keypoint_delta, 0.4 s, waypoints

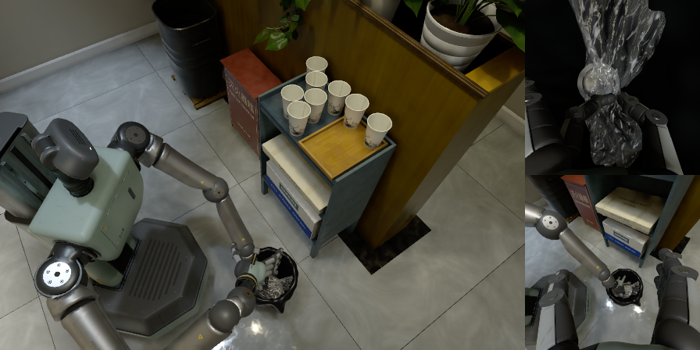R -33 1093 401, 15 59 79, 97 7 -23, 126, tips 0 -75 145, 23 74 147, 0 74 147, -23 74 147. L -4 1676 461, 32 93 -17, -26 -9 -96, 0, tips 0 14 146, 23 -104 128, 0 -2 142, -23 -104 128. Camera 1859, -1 85 53, 100 1 0

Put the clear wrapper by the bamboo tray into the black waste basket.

R500500500500500500500500500 L500500500491496466510503535t500523502i500512510m500483507r500512510
